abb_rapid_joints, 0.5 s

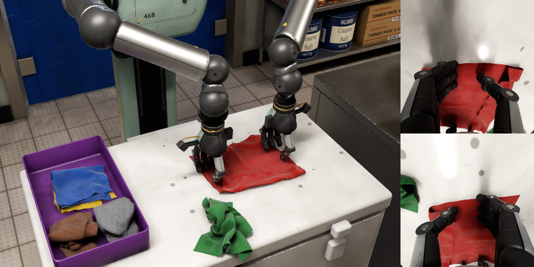R joints 100 11 -116 80 -69 15 -22, 573 -59 873, -3 0 -100, -100 -1 3, 35, tips 0 -27 145, 23 26 147, 0 26 146, -23 26 147. L joints 107 22 -127 89 -61 18 -23, 571 158 874, -3 1 -100, 100 1 -3, 36, tips 0 28 145, 23 -26 146, 0 -26 146, -23 -26 147. Torso joints 716. Base. Camera 1491 -527 1780, -72 34 -60, 43 90 0
T_ROB_R: MoveAbsJ [100.1,11.1,-115.7,79.8,-68.8,15.0,-21.6], vmax, fine, tool0;
T_ROB_R: g_MoveTo 35.4;
T_ROB_R: Set_thumb [0.0,-27.3,144.8];
T_ROB_R: Set_index [23.0,25.8,147.0];
T_ROB_R: Set_middle [0.0,25.8,146.5];
T_ROB_R: Set_ring [-23.0,26.0,146.8];
T_ROB_L: MoveAbsJ [106.9,21.7,-126.5,88.8,-61.2,17.5,-23.5], vmax, fine, tool0;
T_ROB_L: g_MoveTo 35.9;
T_ROB_L: Set_thumb [0.0,27.5,144.9];
T_ROB_L: Set_index [23.0,-25.7,146.5];
T_ROB_L: Set_middle [0.0,-26.1,146.5];
T_ROB_L: Set_ring [-23.0,-25.7,146.8];
Set_torso [716.1];
Set_base [0.0,0.0,0.0];

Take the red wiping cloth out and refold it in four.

T_ROB_R: MoveAbsJ [99.4,11.0,-116.0,79.4,-68.4,14.6,-21.8], vmax, fine, tool0;
T_ROB_R: g_MoveTo 35.5;
T_ROB_R: Set_thumb [0.0,-27.4,144.7];
T_ROB_R: Set_index [23.0,25.9,146.9];
T_ROB_R: Set_middle [0.0,25.9,146.4];
T_ROB_R: Set_ring [-23.0,26.5,146.8];
T_ROB_L: MoveAbsJ [106.3,21.5,-126.6,88.4,-60.9,17.2,-23.6], vmax, fine, tool0;
T_ROB_L: g_MoveTo 36.1;
T_ROB_L: Set_thumb [0.0,27.7,144.8];
T_ROB_L: Set_index [23.0,-25.8,146.4];
T_ROB_L: Set_middle [0.0,-26.2,146.4];
T_ROB_L: Set_ring [-23.0,-25.8,146.7];
Set_base [0.1,0.0,0.0];
